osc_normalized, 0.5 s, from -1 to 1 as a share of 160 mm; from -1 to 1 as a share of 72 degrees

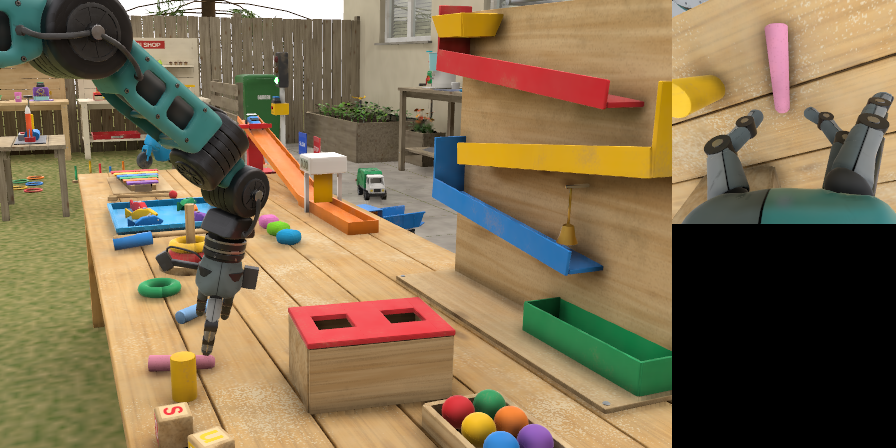R 534 265 47, -19 4 -98, 25 97 -1, 43, tips 0 -30 122, 19 84 110, 0 28 123, -19 84 110. Camera 357 -718 446, 35 91 -23, 93 -36 0

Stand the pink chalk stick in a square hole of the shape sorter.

[-0.005, -0.007, -0.169, 0.000, 0.000, 0.000, 0.50, 0.000, 0.042, 0.001, 0.000, 0.000, 0.000, 0.000, -0.049, 0.001, 0.000, 0.000, 0.000]
